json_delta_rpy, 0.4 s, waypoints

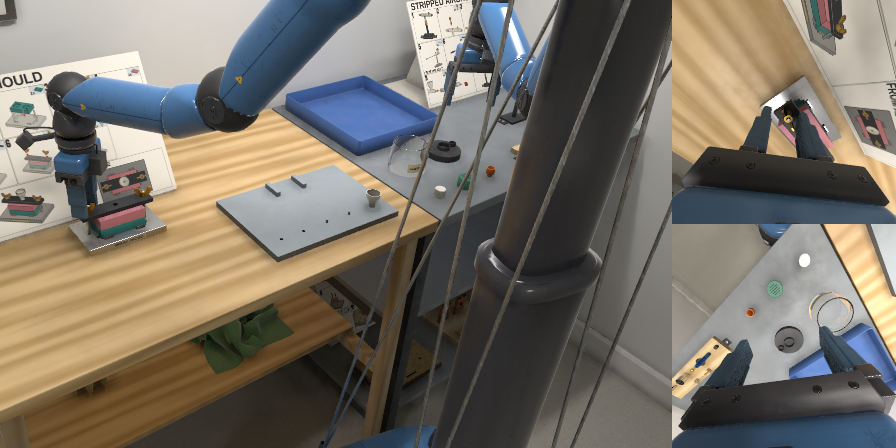R 485 -325 198, 0 0 -100, 30 96 0, 94. L 481 535 87, 0 0 -100, 84 -54 0, 36. Base. Camera -693 681 844, 71 -42 -56, -45 -89 10

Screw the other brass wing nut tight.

{"right": {"position": {"x": 0.4, "y": 0.3, "z": 0.1}}, "left": {"position": {"x": 5.0, "y": -2.3, "z": 6.8}, "rotation": {"roll": 0.0, "pitch": 0.0, "yaw": 6.5}, "grip": 0.43}}
